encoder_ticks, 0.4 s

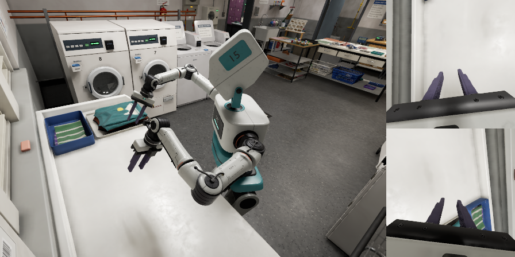R joints 118 48 -111 93 -79 58 -54, 607 -203 1061, 47 27 -84, 86 6 50, 39. L joints 97 44 -78 106 -103 90 4, 547 185 1055, 45 -3 -89, -74 -57 -35, 46. Torso joints 349. Base. Camera 409 855 1731, -13 -81 -57, -99 12 6
3395,2591,787,3104,1152,2708,1435,39,3149,2549,1164,3248,875,3078,2097,46,349,0,0,2048

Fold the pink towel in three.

3395,2590,787,3104,1152,2708,1436,39,3143,2622,1175,3245,903,3132,2209,46,349,0,0,2048
